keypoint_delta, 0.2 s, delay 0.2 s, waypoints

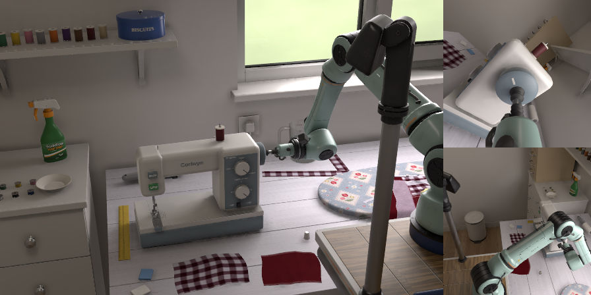R 111 717 1527, -97 0 -25, -13 -86 49, 0. Camera 942, -1 41 91, 100 2 0

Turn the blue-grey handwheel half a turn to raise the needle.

R499499500501495492497507505
